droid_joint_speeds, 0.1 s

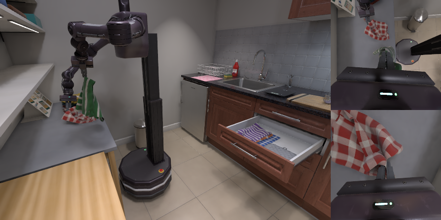R joints 54 40 -93 64 -38 -2 -3, 535 -231 866, 20 27 -94, 90 32 28, 4. L joints 72 59 -73 127 -68 5 57, 381 79 1181, 1 -51 -86, -99 13 -9, 2. Torso joints 945. Base. Camera 445 1198 1356, -46 -80 -39, -86 50 -2

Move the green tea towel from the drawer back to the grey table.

[-0.09, -0.10, 0.05, -0.17, 0.10, -0.07, 0.16, 1.00, 0.00, 0.00, 0.00, 0.00, 0.00, 0.00, 0.00, 0.96, 0.000, 0.000, 0.000, 0.00]
